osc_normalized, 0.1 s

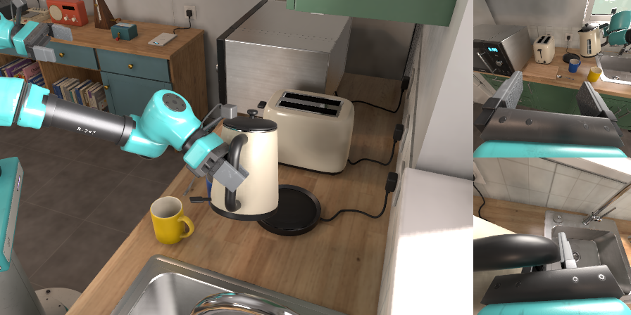R 737 -563 275, 57 -65 -51, -52 -76 39, 23. L 416 45 370, 88 -44 -16, -46 -86 -20, 94. Camera 552 -1151 787, 24 77 -60, 95 -31 -1

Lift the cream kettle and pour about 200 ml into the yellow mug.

[-0.119, -0.022, 0.024, -0.093, 0.058, 0.021, 1.00, 0.000, 0.000, 0.000, 0.000, 0.000, 0.000, -1.00]
